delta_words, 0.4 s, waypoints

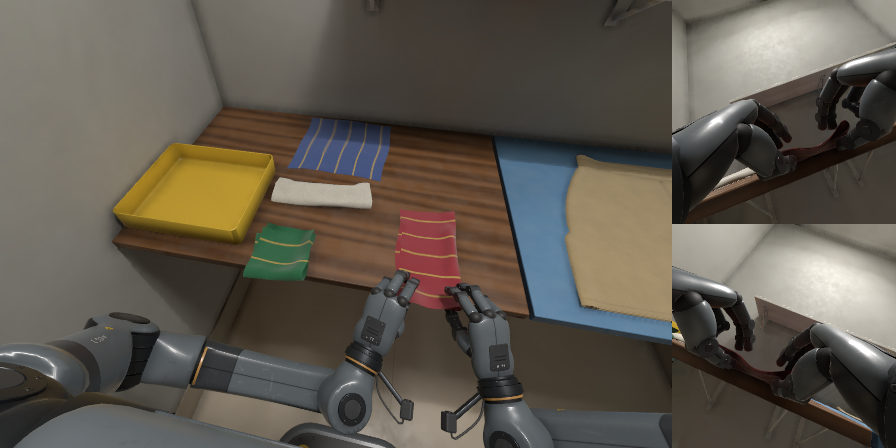R 217 524 248, -20 40 90, 7 -91 42, 20, tips 17 28 123, 25 65 124, 6 64 124, -13 40 67. L 137 522 267, 54 39 75, -6 90 -43, 21, tips 17 -28 123, 25 -65 125, 6 -65 124, -13 -40 67. Base. Head 11 50. Camera 547, 0 77 64, 100 0 0

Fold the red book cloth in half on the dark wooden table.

R left 1 down 2 near 2 close 12t500506500i500493500m500493500r500500500 L down 2 near 2 close 13t500495500i500508500m500508500r500500499 B500500500
